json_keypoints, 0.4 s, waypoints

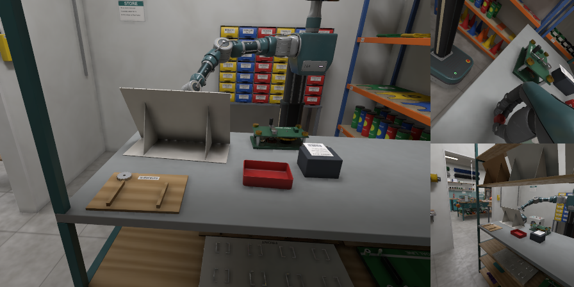R 382 -543 34, 0 -1 -100, 5 100 -1, 11, tips 14 31 125, 24 55 126, 5 58 125, -11 43 56, -22 42 51. Base. Camera 1528 -601 455, -92 5 -39, 5 100 2
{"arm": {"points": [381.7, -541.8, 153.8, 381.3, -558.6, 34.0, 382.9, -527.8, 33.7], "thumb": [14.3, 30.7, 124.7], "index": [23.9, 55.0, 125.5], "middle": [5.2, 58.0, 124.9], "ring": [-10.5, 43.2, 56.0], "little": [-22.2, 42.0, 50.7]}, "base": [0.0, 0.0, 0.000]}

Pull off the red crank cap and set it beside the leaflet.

{"arm": {"points": [382.3, -542.8, 142.3, 382.1, -553.2, 22.3, 383.1, -533.2, 22.3], "thumb": [15.0, 46.2, 120.4], "index": [21.5, 47.0, 122.2], "middle": [5.2, 49.2, 121.2], "ring": [-9.8, 42.6, 55.8], "little": [-21.6, 41.2, 51.5]}, "base": [0.2, 0.5, 0.000]}
